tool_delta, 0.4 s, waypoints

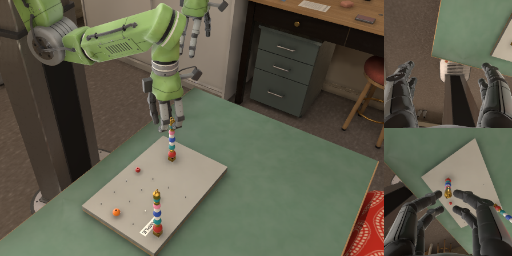R -44 572 717, 0 100 0, 42 0 -91, 20, tips 18 -18 146, 18 18 146, -18 17 146, -18 -17 146. L 28 503 1026, 0 100 0, -34 0 -94, 126, tips 18 74 147, 18 -74 147, -18 -74 147, -18 74 147. Base. Camera 726, 2 63 77, 100 -4 0

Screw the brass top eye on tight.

R505512500500500417501t500500500i500500500m500501500r500498501 L500500500500500500500 B500500500
